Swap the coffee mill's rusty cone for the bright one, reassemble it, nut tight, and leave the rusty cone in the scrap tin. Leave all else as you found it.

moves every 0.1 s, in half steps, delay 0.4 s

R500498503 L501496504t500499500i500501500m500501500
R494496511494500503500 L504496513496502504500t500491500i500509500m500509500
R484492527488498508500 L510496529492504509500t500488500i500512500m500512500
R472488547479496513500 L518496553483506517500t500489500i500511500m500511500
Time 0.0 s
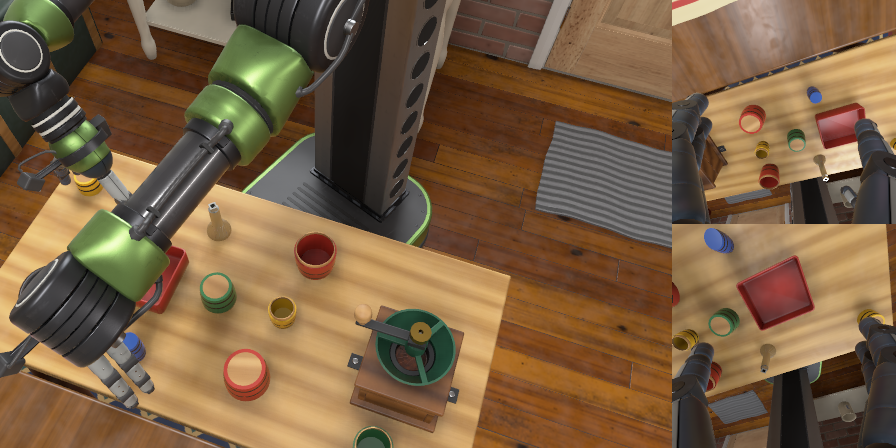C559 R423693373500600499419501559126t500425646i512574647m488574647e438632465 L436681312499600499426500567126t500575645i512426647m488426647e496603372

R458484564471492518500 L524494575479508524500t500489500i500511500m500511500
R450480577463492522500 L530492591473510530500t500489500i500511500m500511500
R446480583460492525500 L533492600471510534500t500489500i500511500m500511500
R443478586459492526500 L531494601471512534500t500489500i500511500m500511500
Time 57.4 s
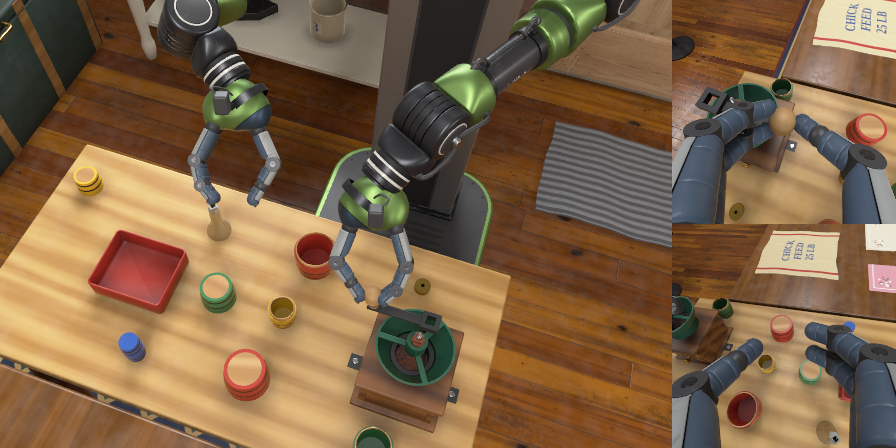C559 R471682367497557418400500504038t500472645i512527647m488527647e505641484 L519691337500565424401511508015t500516644i512484646m488484646e600642437

R620522430506462500500 L571576565
R620522430506462500500 L554586548
R620522427506462500500 L539580535
R620522427506462500500 L526558523
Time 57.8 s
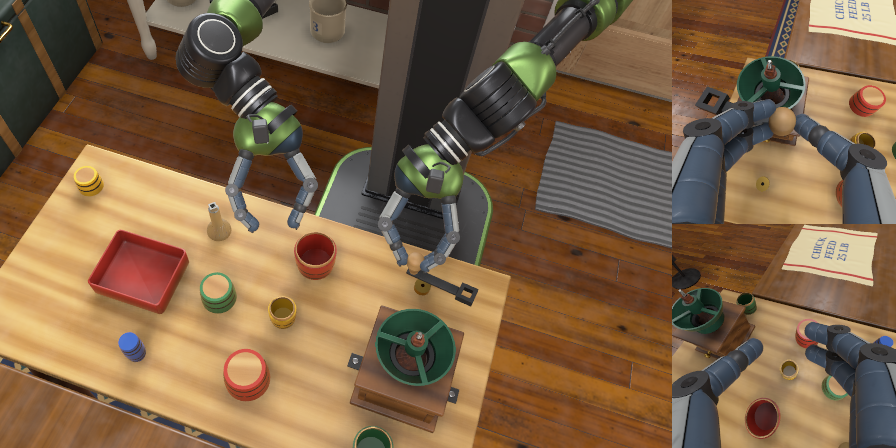C559 R487684358508559420401499489038t500472645i512527647m488527647e500642479 L535693351486565425402503521015t500516644i512484646m488484646e615640454

R619520429504464502500 L515534514
R608518438504466502500
R589514450504472502500
R561508467503480500500
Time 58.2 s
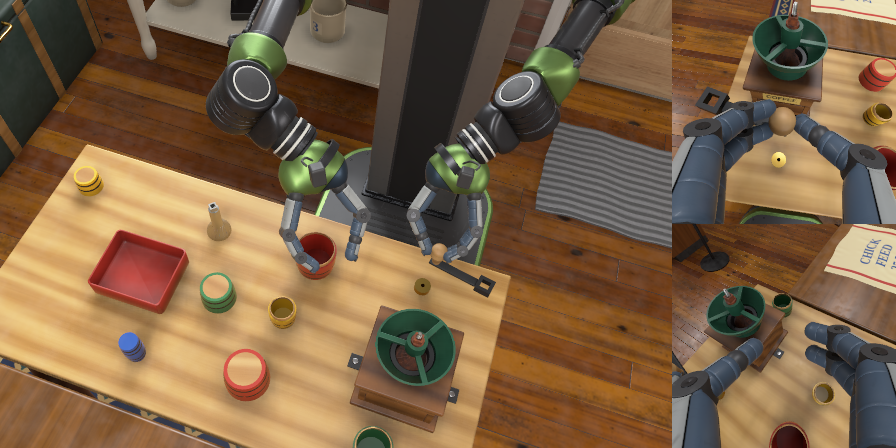C559 R506688346524562425405499469038t500472645i512527647m488527647e495642466 L544706360481564426403500525015t500516644i512484646m488484646e619637462

R533504483
R514500495
hold
hold
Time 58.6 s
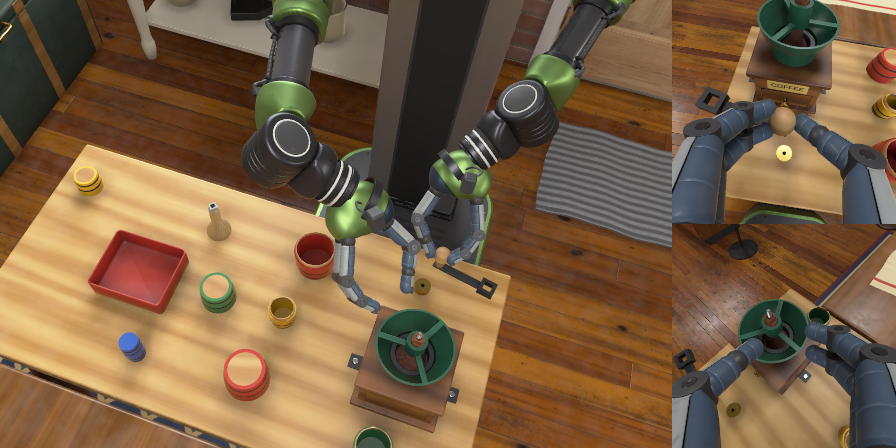C559 R524692336537564432412499452038t500472645i512527647m488527647e495639449 L546710362481564426403500525015t500516644i512484646m488484646e619637463

hold
hold
hold
L499498501
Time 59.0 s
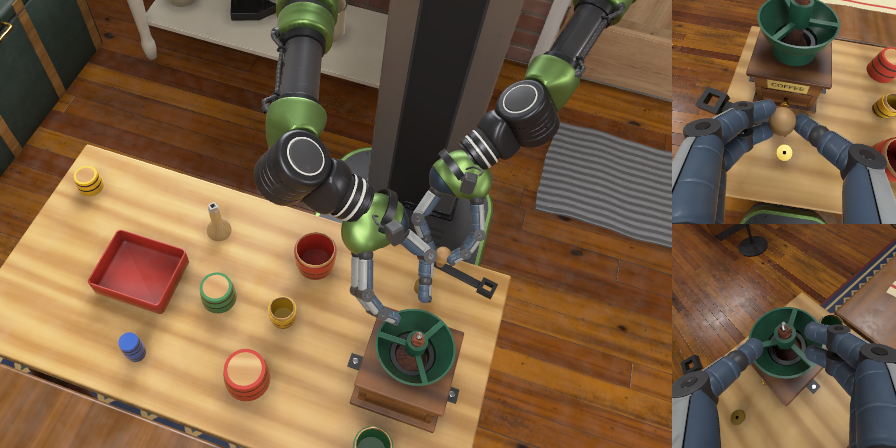C559 R529693333540564435415500448038t500472645i512527647m488527647e496638445 L546710362481564426403500525015t500516644i512484646m488484646e619637463

R499500501
L497498503i500514495
hold
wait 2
R508518488500498500500
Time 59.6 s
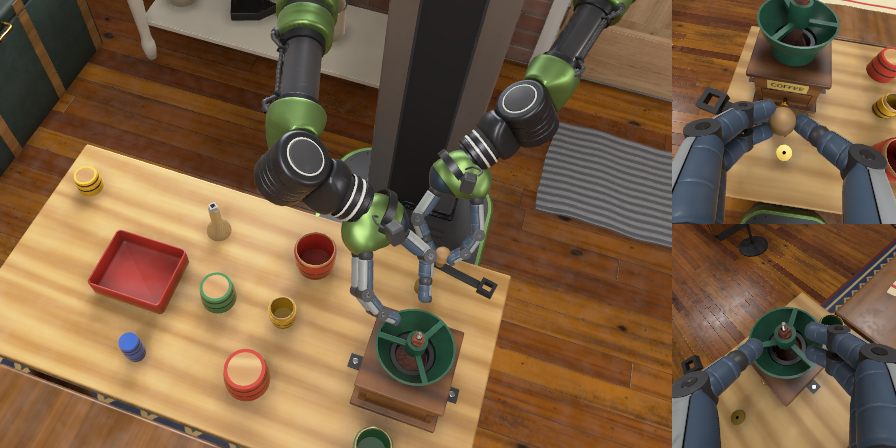C559 R529693333540564435415500448038t500472645i512527647m488527647e496637445 L546710362481564426403500525015t500516644i512484646m488484646e619637463

R516540475500496500500
R520556466500494500500
R520560469500494500500t500504500i500496500m500496500
R516556475t500505500i500495500m500495500
R511548485t500505500i500495500m500495500
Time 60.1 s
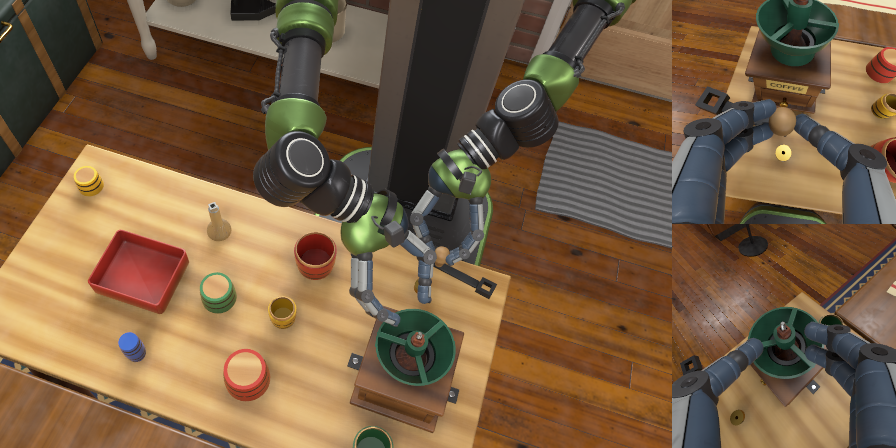C559 R529693333540564435415500447038t500472645i512527647m488527647e496637444 L546710362481564426403500525015t500516644i512485646m488484646e619637463

R507532493t500505500i500495500m500495500
Rt500505500i500495500m500495500
Rt500499500i500495500m500495500
R499500501t500503499i500498499m500498499
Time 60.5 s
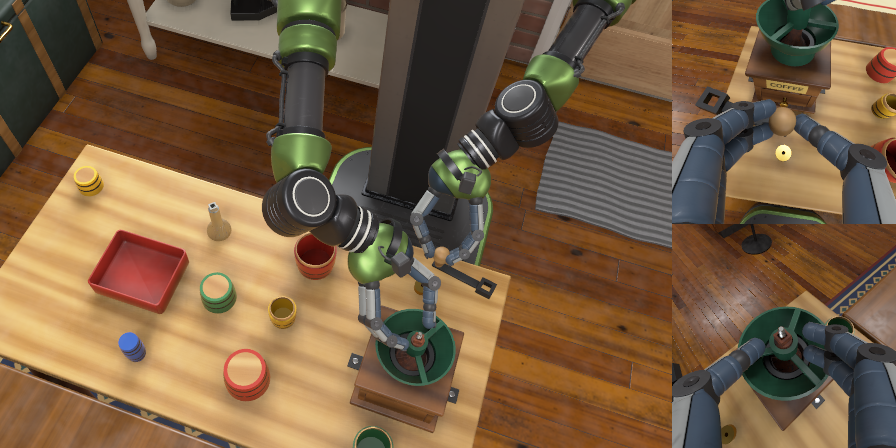C559 R532703327542564436417500445032t500475645i512524647m488524647e496633433 L546710362481564426403500525015t500516644i512485646m488484646e619637463

Rt500509497i500494498m500494498
Rt500515495i500491497m500491497
Rt500516494i500490496m500489496
Ri500489496
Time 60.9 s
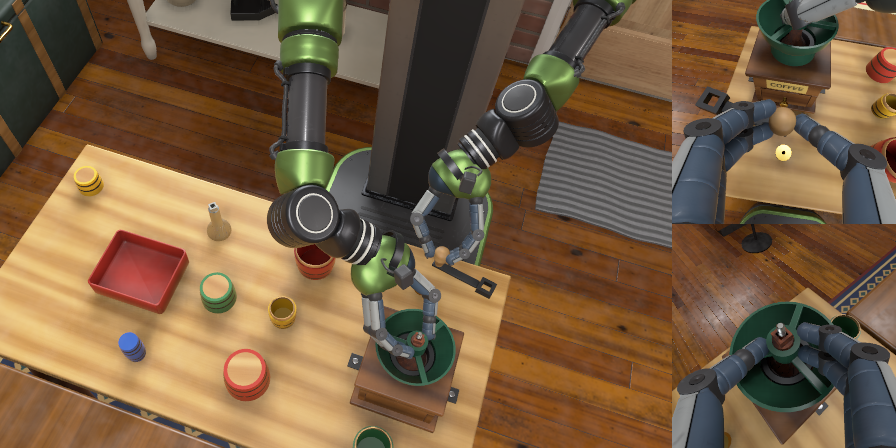C559 R533707326542564436417500445025t500478646i512520647m488520647e496631429 L546710362481564426403500525015t500516644i512485646m488484646e619637463

hold
hold
R500478503
R500454503
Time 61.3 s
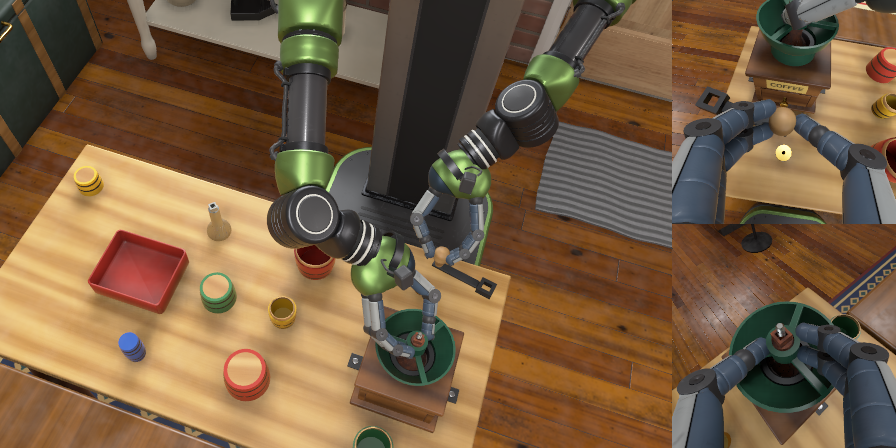C559 R533707326542564436417500445022t500479645i512519646m488519646e496630428 L546710362481564426403500525015t500516644i512485646m488484646e619637463

R500430503
R500416503
R500396503
R497384503
R486390505500510500500 Lt500486495i500514494
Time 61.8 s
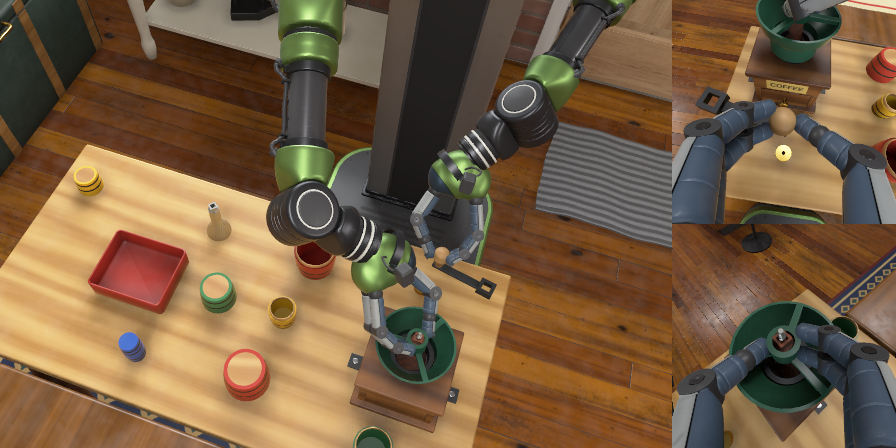C559 R533704326542565436417500445022t500480645i512519646m488519646e496631430 L546710362481564426403500525015t500516644i512485646m488484646e619637463

R471410510500520500500
R451444514500532500500
R438472518499542499500
R429492520499548499500
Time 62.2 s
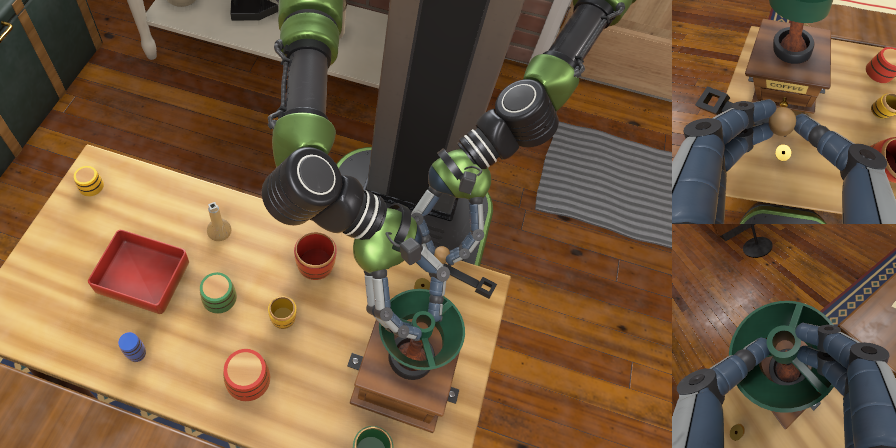C559 R533687326542564436417500445022t500480645i512519646m488519646e496634436 L546710362481564426403500525015t500516644i512485646m488484646e619637463

R427500520497550500500
R427504520499550501500
R428508519499550501500
R434514516500552500500
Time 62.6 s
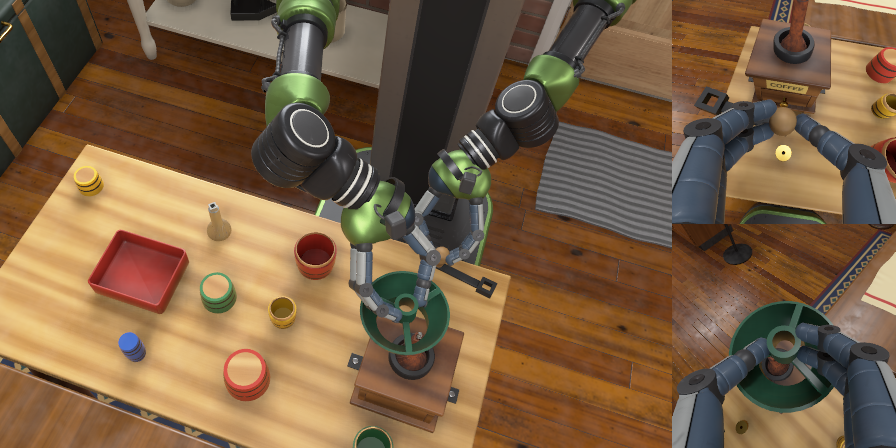C559 R526679327532565431409500458022t500480645i512519646m488519646e496637445 L546710362481564426403500525015t500517644i512485646m488484645e619637463

R441520515499550499500
R445534514499546499500
R447552515499540501500
R455582513499528501500
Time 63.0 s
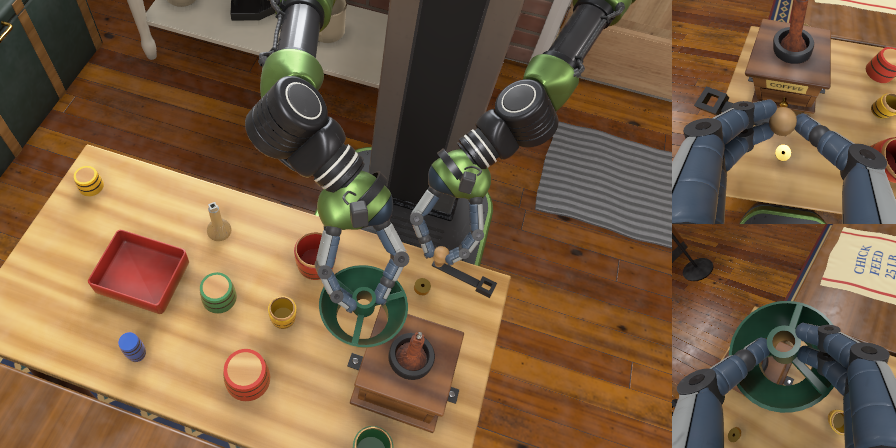C559 R513680330509565424401500488022t500480645i512519646m488519646e496640455 L546710362481564426403500525015t500517644i512485646m488484645e619637463

R464612511
R480632507
R488640505
R497642505
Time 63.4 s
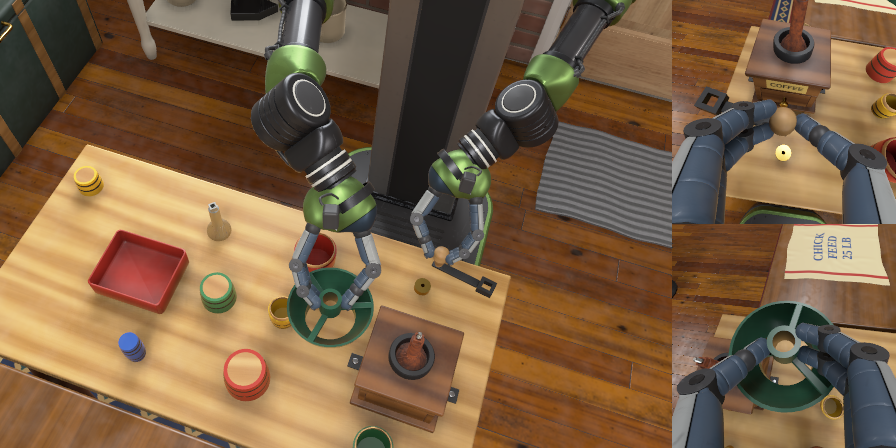C559 R503687332491565424401500513022t500480645i512519646m488519646e496641462 L546710362481564426403500525015t500517644i512485646m488484645e619637463

R498636504
R501616504
R501590504
R498554504
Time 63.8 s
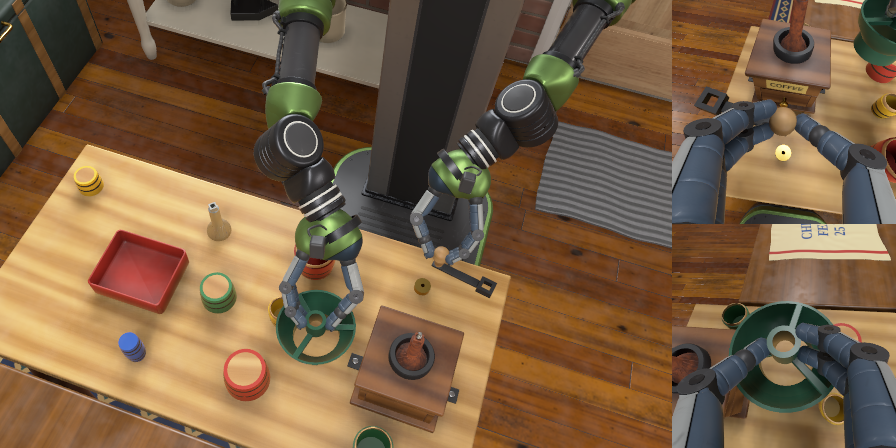C559 R499708332487564424401500517022t500480645i512519646m488519646e496641459 L546710362481564426403500525015t500517644i512485646m488484645e619637463

hold
hold
R501500504
hold
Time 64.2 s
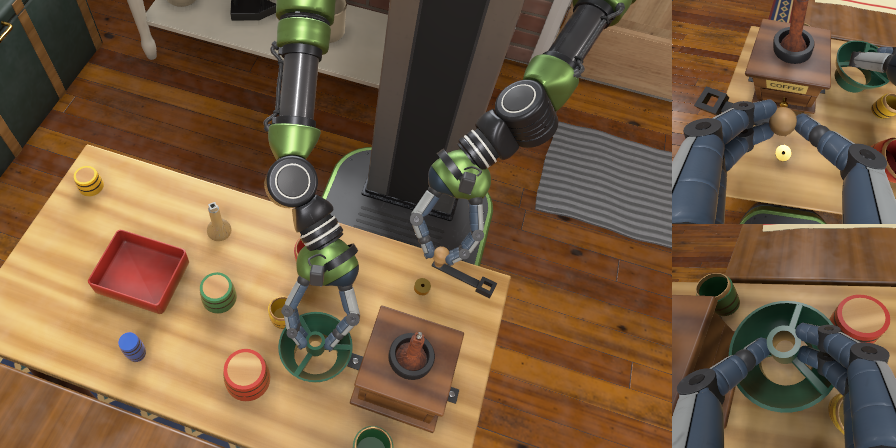C559 R499727333487564424401500517022t500480645i512519646m488519646e495638447 L546710362481564426403500525015t500517644i512485646m488484645e619637463

hold
R501504501
R501510501501500501500
R501516501
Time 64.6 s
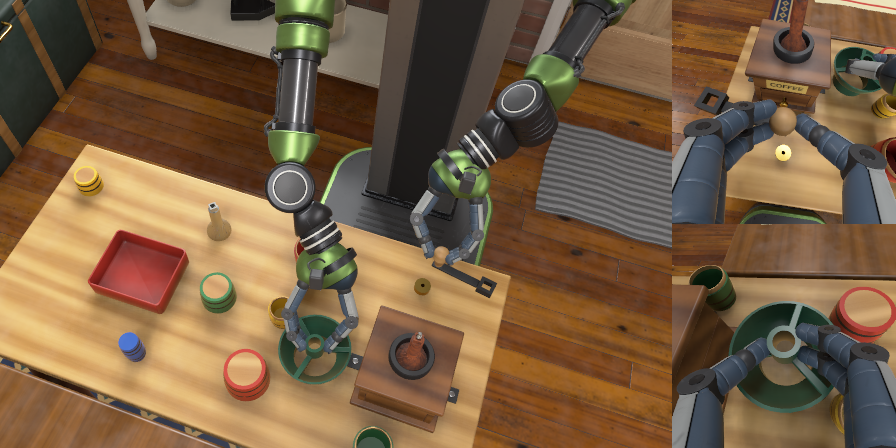C559 R499729333487564425401500517022t500480645i512519646m488519646e495637444 L546710362481564426403500525015t500517644i512485646m488484645e619637463

R501518501504500502500t500511497i500491497m500492497
R500512500503500500500t500504499i500497499m500497499
Rt500499500i500501500m500501500
Rt500498500i500502500m500502500
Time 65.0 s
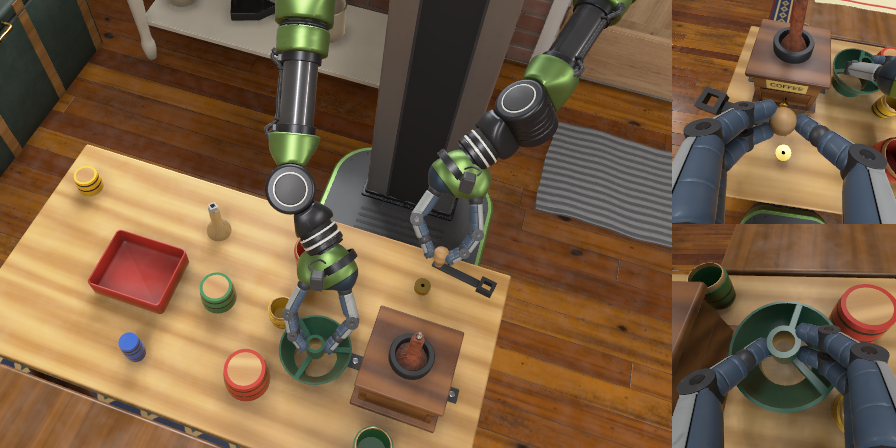C559 R499730333487565425401500517022t500480645i512519646m488519646e495637443 L546710362481564426403500525015t500517644i512485646m488484645e619637463

Rt500497500i500503500m500503500
Rt500496500i500504500m500504500
R500500503t500494500i500506500m500506500
Rt500496500
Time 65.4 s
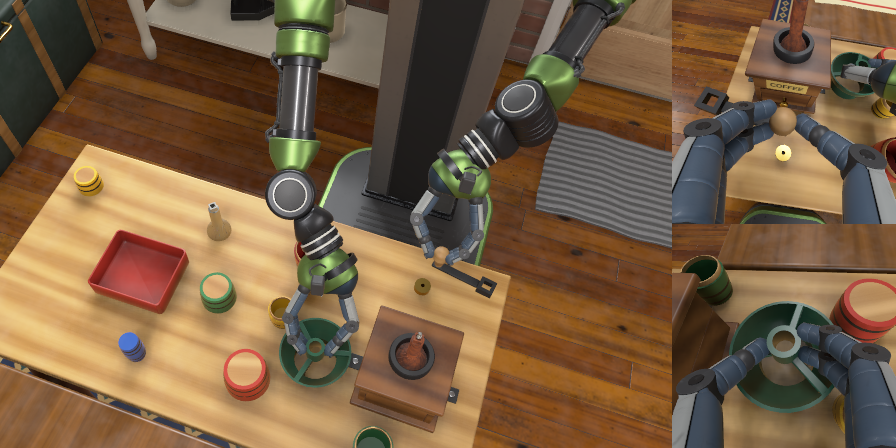C559 R499732333486566426401499517025t500478645i512520646m488520646e494636440 L546710362481564426403500525015t500517644i512485646m488484645e619637463

hold
R501486501
R501464501
R506436500506502497500t500504500i500495500m500495500
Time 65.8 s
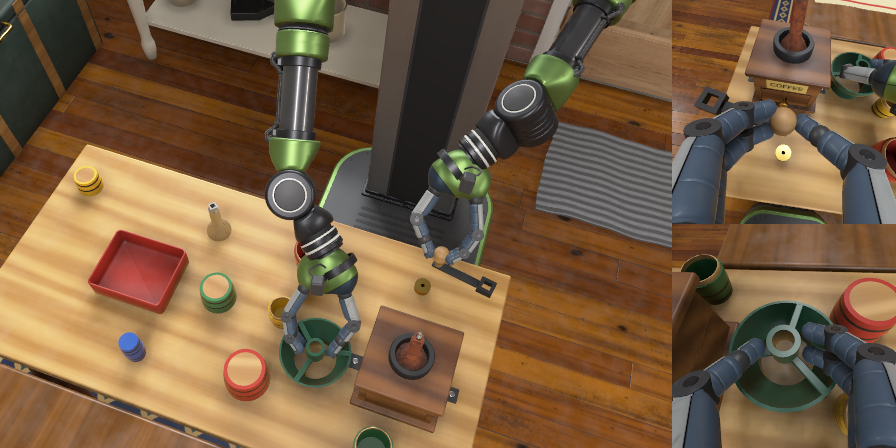C559 R499732333487566426401499517035t500473645i512525647m488525646e494635439 L546710362481564426403500525015t500517644i512485646m488484645e619637463

R511412498517506492500
R516394497529510490500t500504500i500495500
R520384495539514487500t500501500i500499500m500499500
R522382494543516485500t500505499i500496499m500497499
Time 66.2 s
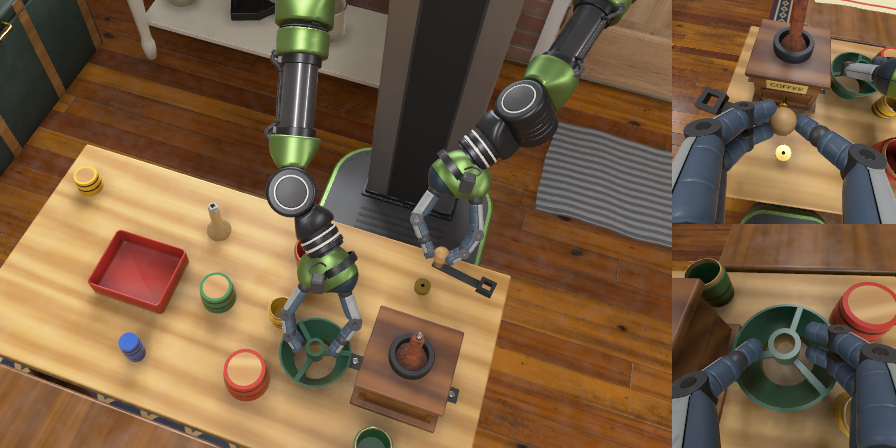C559 R500729332487566426401499517038t500472645i512527647m488527646e495636442 L546710362481564426403500525015t500517644i512485646m488484645e619637463

R526384493546518486500t500501500i500499500m500499500
R535392491546518486500t500504499i500496499m500496499
R547404487548518484500t500500501i500499500m500500501
R563420484548518484500t500504499i500496499m500497499
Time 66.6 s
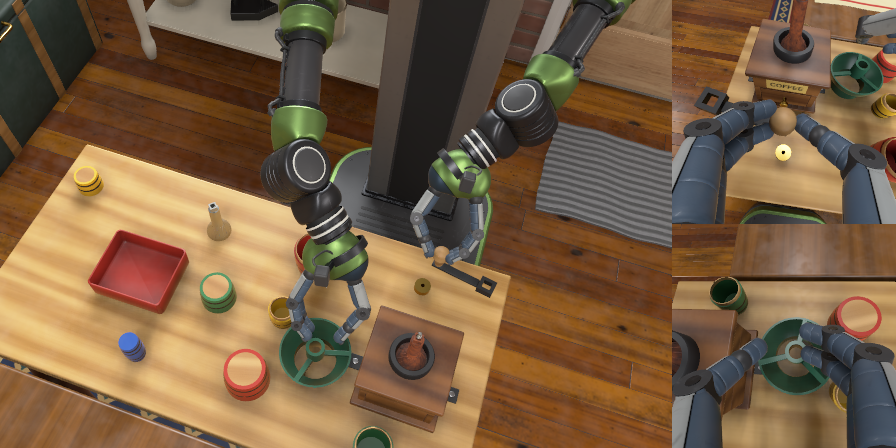C559 R503713332488577438402502521029t500476645i512522646m488522646e496639451 L546710362481564426403500525015t500517644i512485646m488484645e619637463

R583438479548516484500t500499501i500502501m500501501
R599454476548516484500i500502501
R609468472548516484500
R605486473543514485500
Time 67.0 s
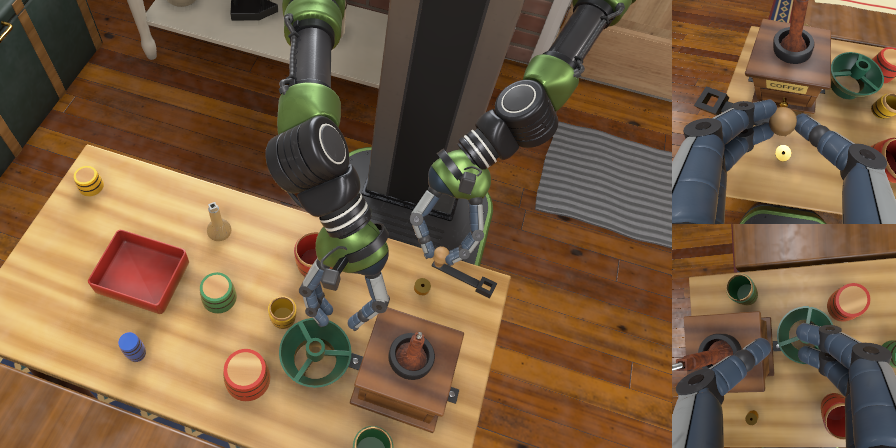C559 R509697330490591460405503531024t500479645i512519646m488520646e497638446 L546710362481564426403500525015t500517644i512485646m488484645e619637463

R589508479535512488500
R563534487523508490500
R536558495
R514572501t500505500i500495500m500494500
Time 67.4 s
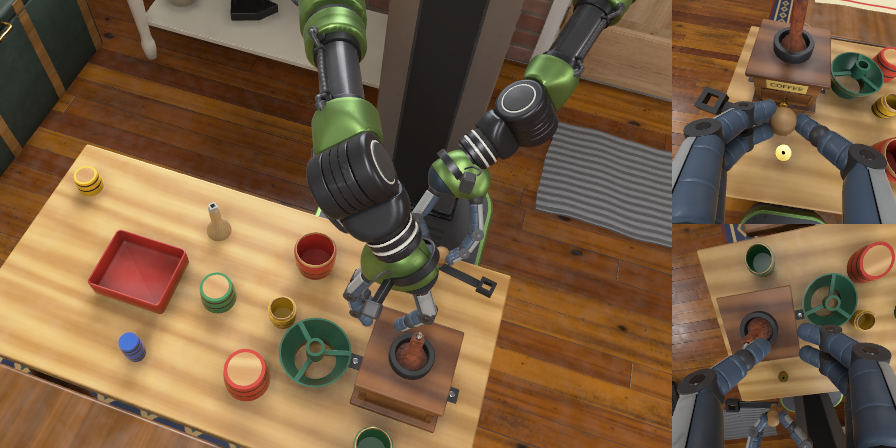C559 R524690327496599486408501540025t500479646i512521647m488521647e501631430 L546710362481564426403500525015t500517644i512485646m488484645e619637463

R503574503
R500560503t500505500i500495500m500494500
Rt500505500i500495500m500494500
Rt500505500i500495500m500494500
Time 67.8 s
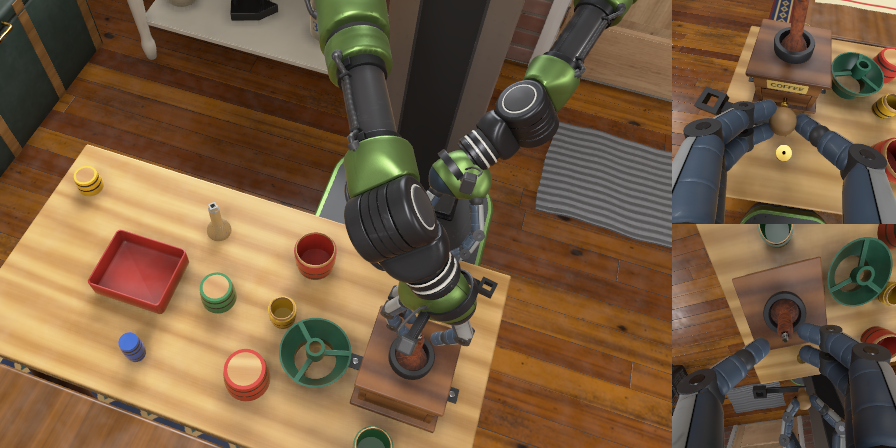C559 R534695324500600500410500544025t500478646i512521647m488521647e506622417 L546710362481564426403500525015t500517644i512485646m488484645e619637463

Rt500505500i500495500m500499500
R500500503t500501499i500499499m500498499
Rt500505498i500496498m500495498
Rt500507496i500494497m500492497
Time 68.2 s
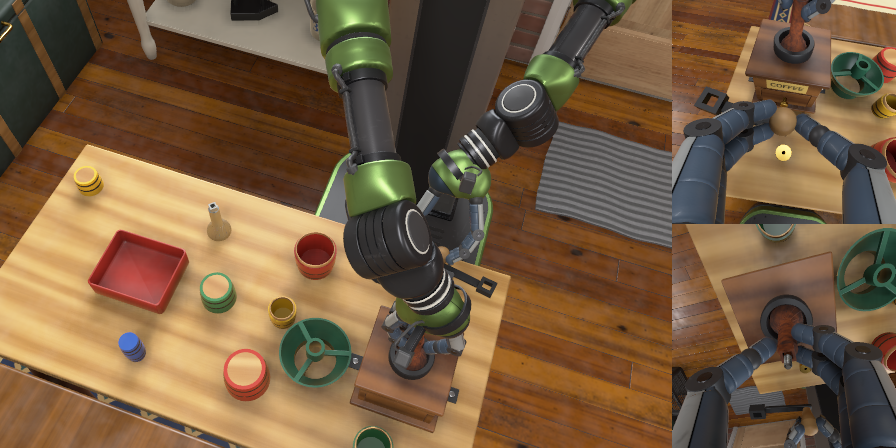C559 R535705324500600500410500545012t500485646i512514647m488514647e506619412 L546710362481564426403500525015t500517644i512485646m488484645e619637463

hold
Rt500507497i500494498m500494498
hold
hold
hold
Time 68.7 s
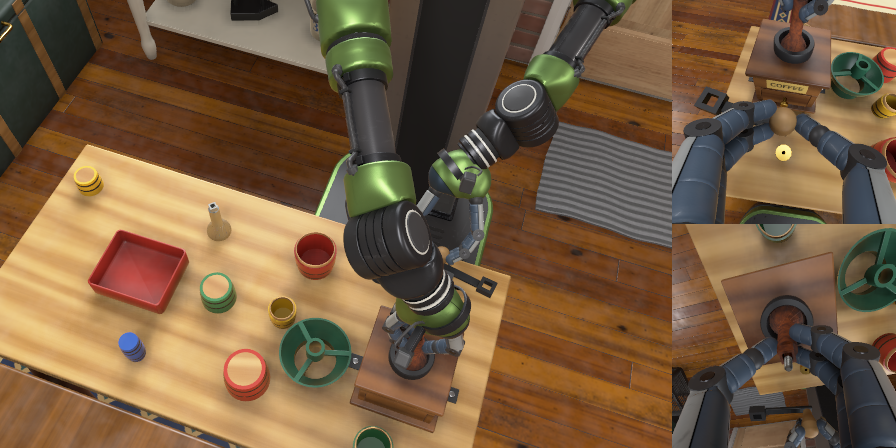C559 R535706324500600500410500545008t500487645i512513646m488512647e506619412 L546710362481564426403500525015t500517644i512485646m488484645e619637463

hold
R498496504
hold
hold
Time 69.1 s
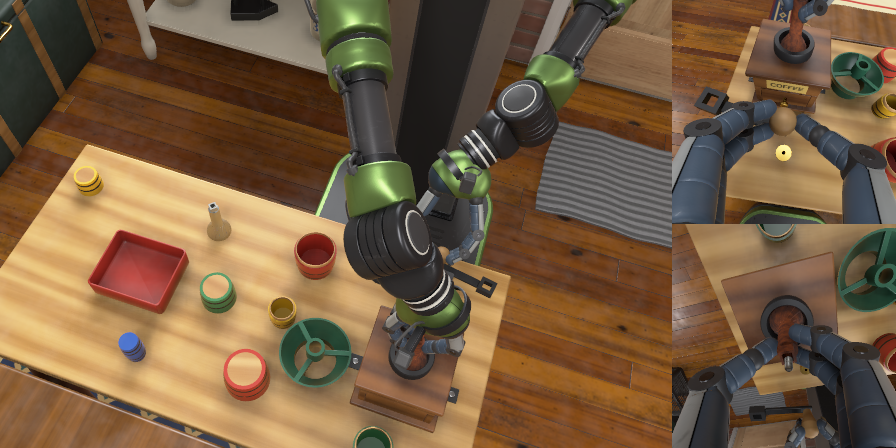C559 R535706324500600500410500545008t500487645i512513646m488512647e507619412 L546710362481564426403500525015t500517644i512485646m488484645e619637463

hold
hold
R500476503
R500450503
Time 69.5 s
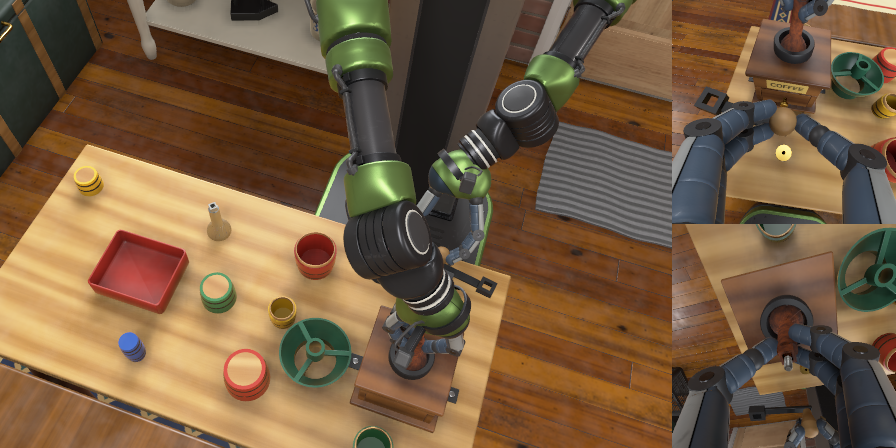C559 R535706325500600500410500545008t500487645i512513646m488512647e506619413 L546710362481564426403500525015t500517644i512485646m488484645e619637463

R500424503
R498404504
R498382504t500507498i500493498m500493498
R491372505501502501500t500508497i500492497m500492497
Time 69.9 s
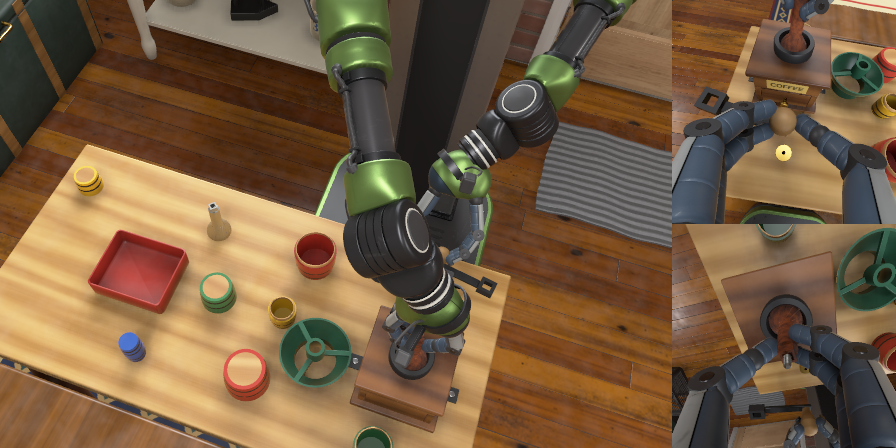C559 R535704325500600500410500544008t500487645i512513646m488512647e506619413 L546710362481564426403500525015t500517644i512485646m488484645e619637463

R461396516501508501500t500509497
R423438531501514501500
R390482545501518501500i500492497
R371508551500522500500
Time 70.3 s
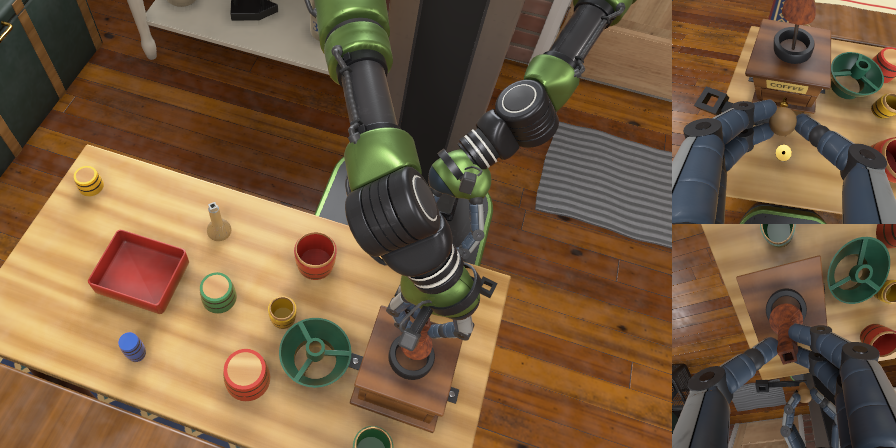C559 R535689325501600499410501544007t500487645i512512646m488511647e506623418 L546710362481564426403500525015t500517644i512485646m488484645e619637463

R364522555500524500500
R362530556500524500500
R364532558500524500500
R365532556501524501500
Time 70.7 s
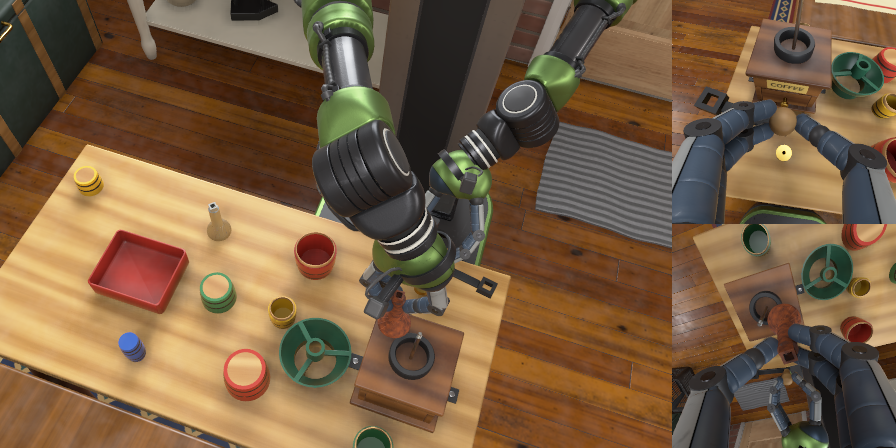C559 R523679329500600500414500551007t500488645i512512646m488511647e502627423 L546710362481564426403500525015t500517644i512485646m488484645e619637463

R364530555501526501500
R364530555501526501500
R364532555500526500500
R364532555500524500500
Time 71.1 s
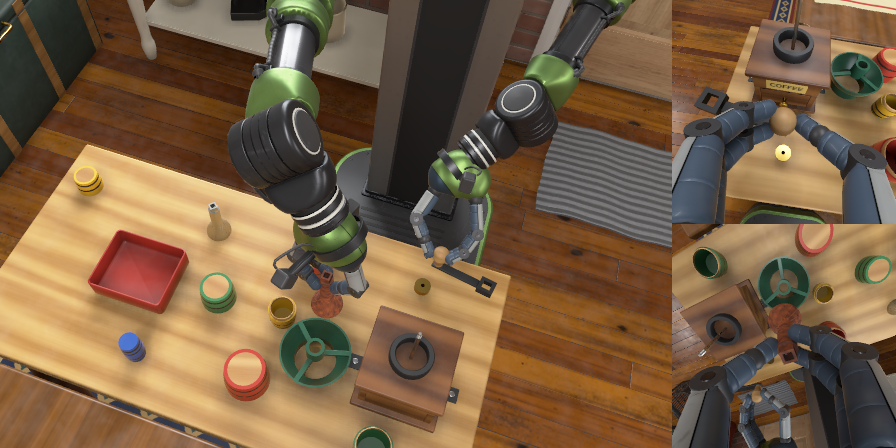C559 R501684337500600499422501562007t500488645i512512646m488511647e495633434 L546710362481564426403500525015t500517644i512485646m488484645e619637463

R364530555500524500500
R365530556501524501500
R365530556501524501500
R365532553500524503500
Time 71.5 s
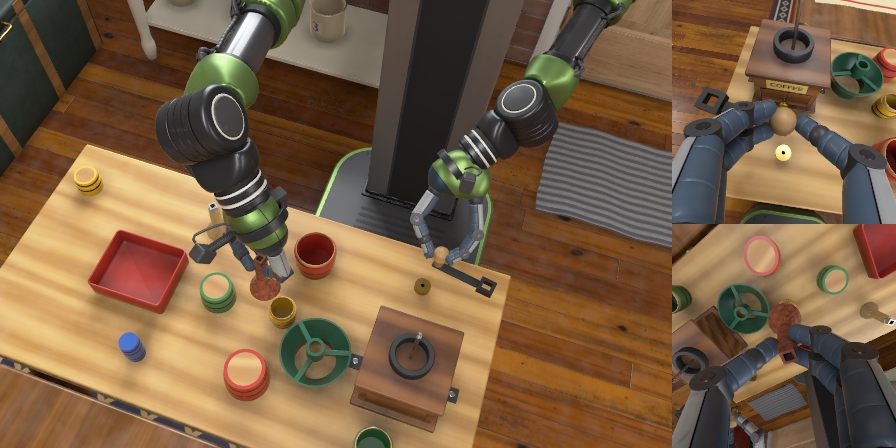C559 R478690346501600500431501573007t500488645i512512646m488511647e489636441 L546710362481564426403500525015t500517644i512485646m488484645e619637463

R368538554500524503500
R371548551500522503500
R381562547
R394576544500508500500
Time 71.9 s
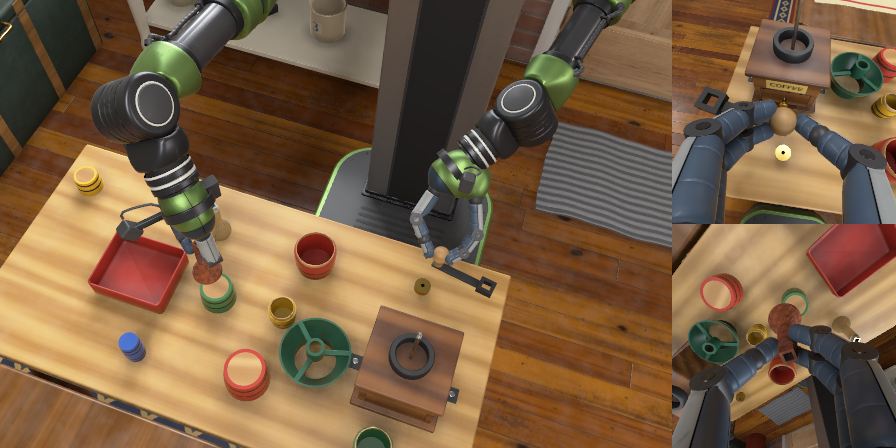C559 R459694353501600500440500580007t500488645i512512646m488511647e484637446 L546710362481564426403500525015t500517644i512485646m488484645e619637463

R414574536
R436562528
R462538518
hold
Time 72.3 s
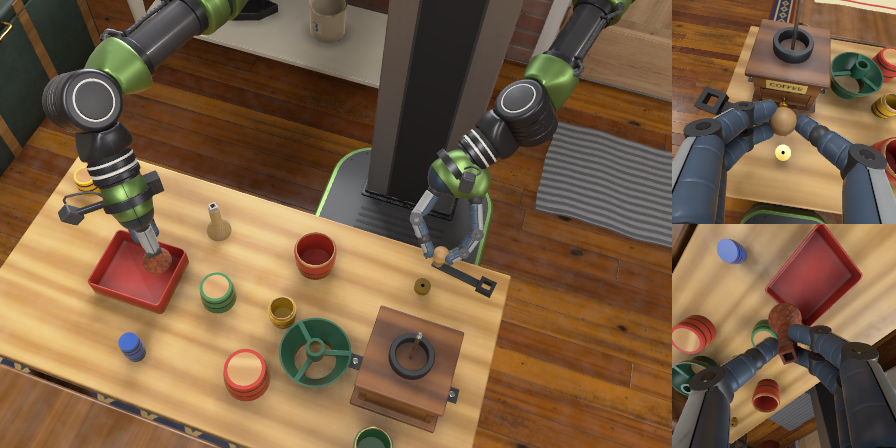C559 R436704362500600500451500587007t500488645i512512646m488511647e478636447 L546710362481564426403500525015t500517644i512485646m488484645e619637463

hold
hold
hold
hold
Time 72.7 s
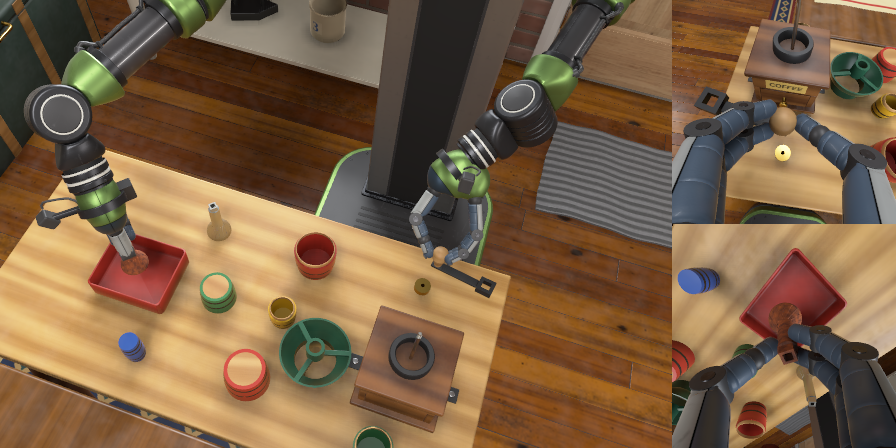C559 R425714366501600500452500588007t500488645i512512646m488511647e471633444 L546710362481564426403500525015t500517644i512485646m488484645e619637463

hold
hold
R503498500
hold
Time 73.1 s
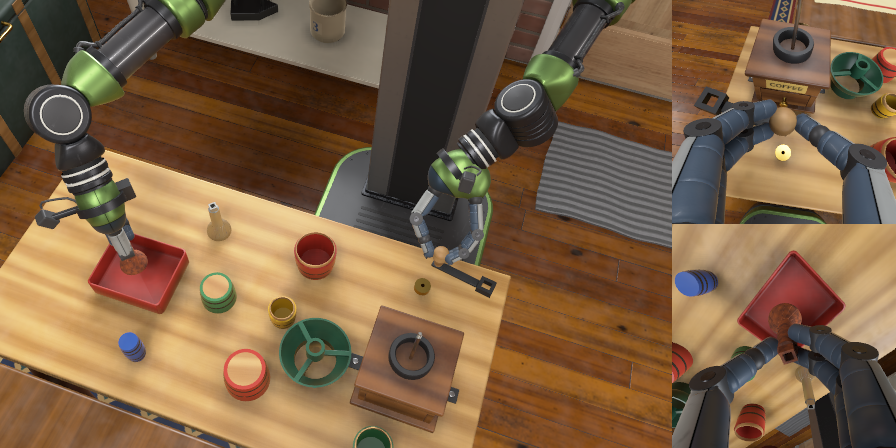C559 R425714366500600500452500588007t500488645i512512646m488511647e471633444 L546710362481564426403500525015t500517644i512485646m488484645e619637463

hold
hold
R500520508501500501500
R499544514503500503500
R499566514
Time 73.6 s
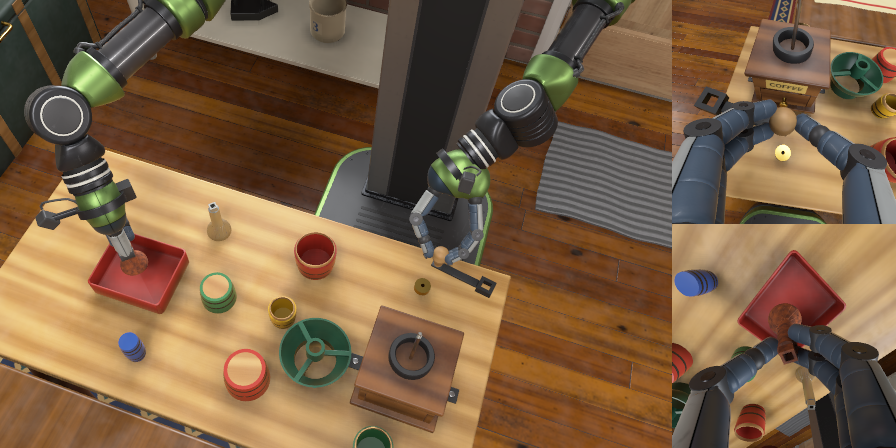C559 R425714366500600500452500588007t500488645i512512646m488511647e471633444 L546710362481564426403500525015t500517644i512485646m488484645e619637463

R501572510
R500562506
R500548503t500507497i500494497m500494497
R501526501t500502499i500498499m500498499
R503512503500502500500t500499500i500501500m500501500
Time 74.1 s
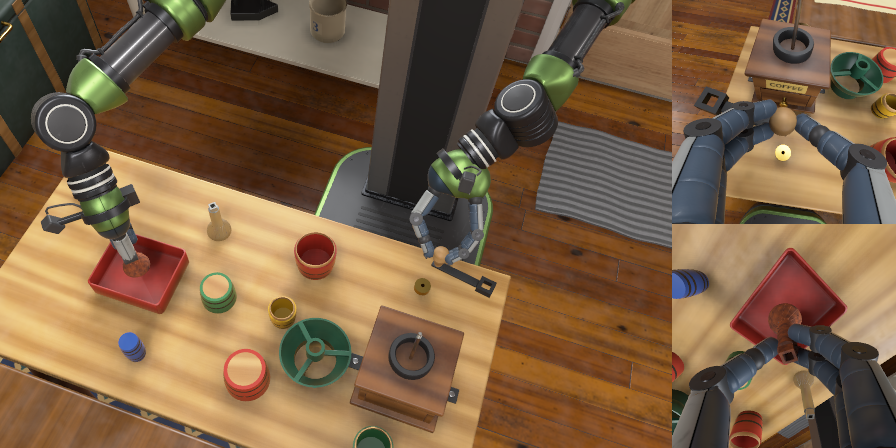C559 R425720367500600501452499588007t500488645i512512646m488511647e470632442 L546710362481564426403500525015t500517644i512485646m488484645e619637463

Rt500498500i500502500m500502500
R503500503t500497500i500503500m500503500
Rt500496500i500504500m500504500
Rt500492500i500508500m500509500
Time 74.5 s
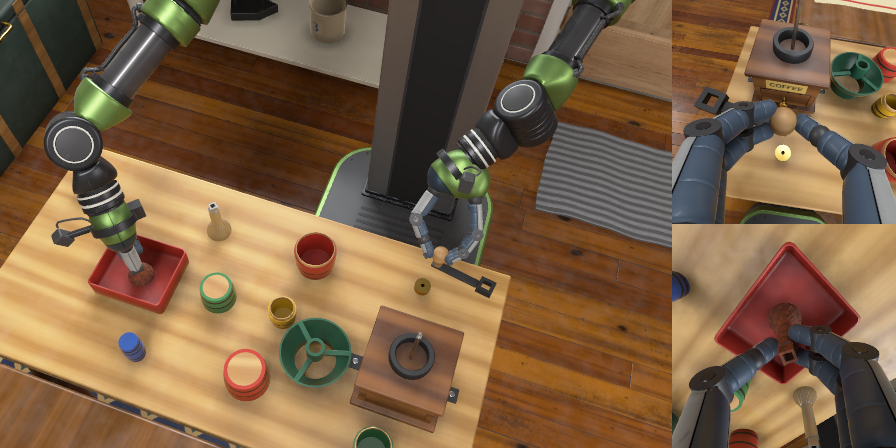C559 R425729367499600501452498587007t500488645i512512646m488511647e466629438 L546710362481564426403500525015t500517644i512485646m488484645e619637463

Ri500506500m500507500
hold
Ri500501500
R501486501
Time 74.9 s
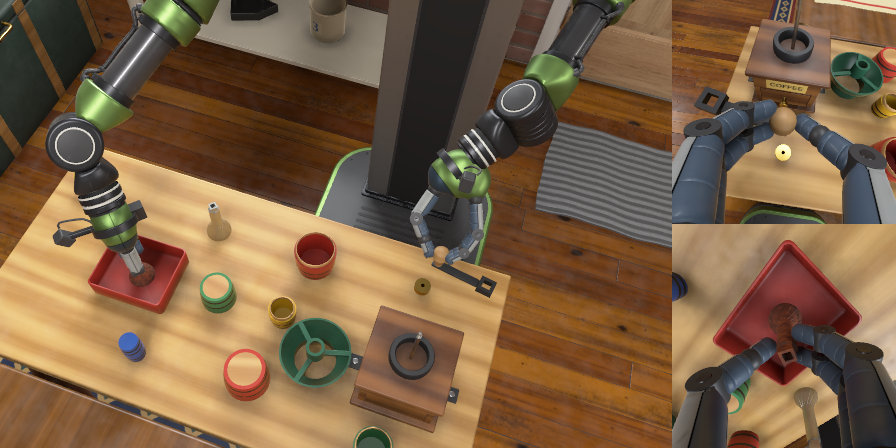C559 R425730368499600501452498588014t500484645i512516646m488515647e466629438 L546710362481564426403500525015t500517644i512485646m488484645e619637463

R501464501
R505440503
R509422508
R530426521500502500500t500501500
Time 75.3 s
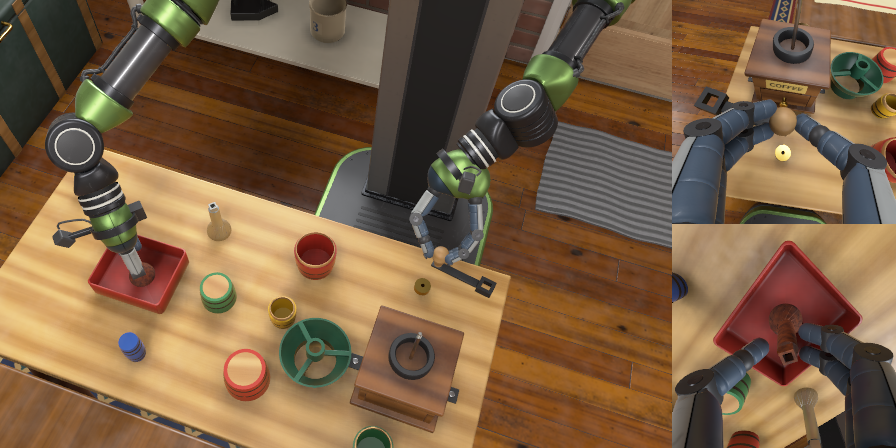C559 R425730367499600501452498588027t500477645i512522647m488521647e466629438 L546710362481564426403500525015t500517644i512485646m488484645e619637463

R557448543500504500500
R584472561500508500500
R601492574499508499500
R608500578499510499500
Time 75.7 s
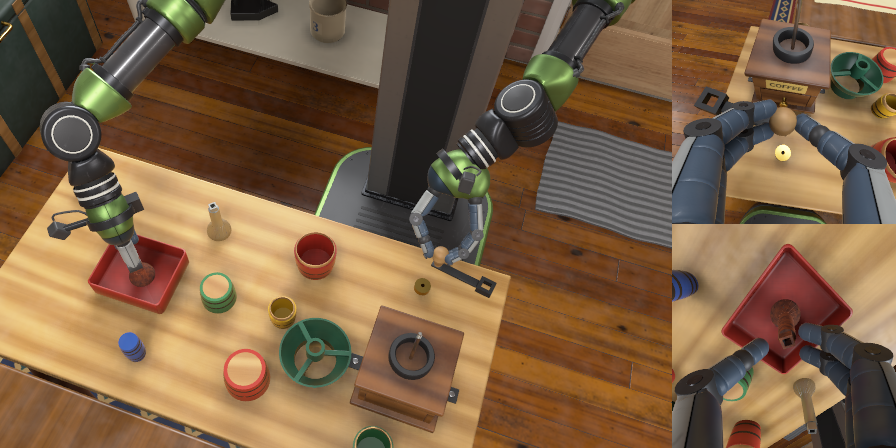C559 R425724367499600501452499588027t500477645i512522647m488521647e469632442 L546710362481564426403500525015t500517644i512485646m488484645e619637463

R608504578499510499500
R595504570 Lt500486495i500515493
R579504558499506499500
R554504540
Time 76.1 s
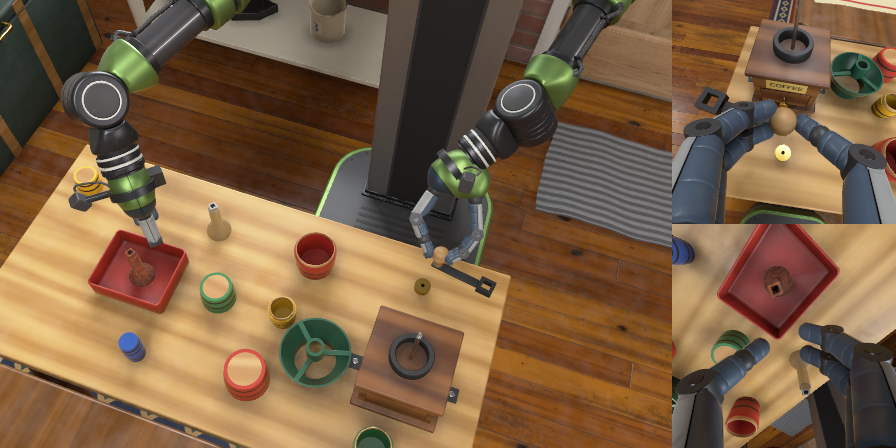C559 R436716375499600501455499589026t500478645i512522647m488521647e482639455 L546710362481564426403500525015t500517644i512485646m488484645e619637463

R531502523
R515500511500502500500
Li500513495
hold
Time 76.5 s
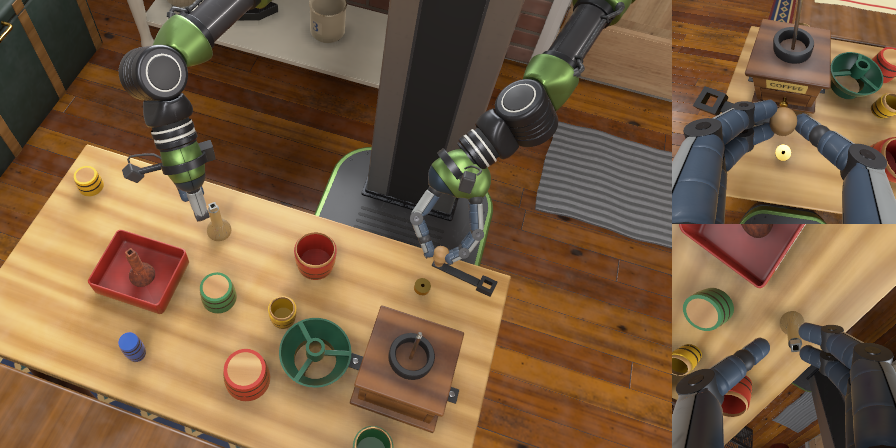C559 R451717387500600500459500591026t500478645i512522647m488521647e495642470 L546710362481564426403500525015t500517645i512486645m488485645e619637463

hold
R500516506
R497534508
R497552508500502500500
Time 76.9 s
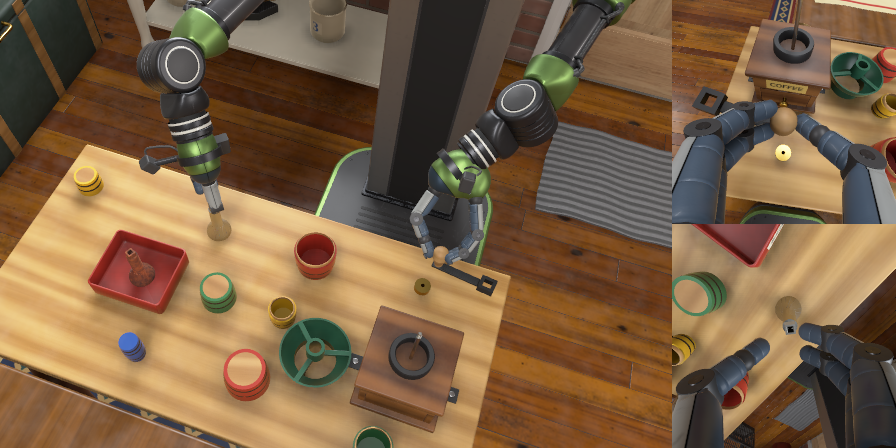C559 R455717390500600500461500592026t500478645i512522647m488521647e497642474 L546710362481564426403500525015t500517645i512486645m488485645e619637463

R497558505t500503500i500496500m500495500
R501556504t500504500i500495500
R501550504t500504500i500495500m500495500
R501534501t500504500i500495500m500494500
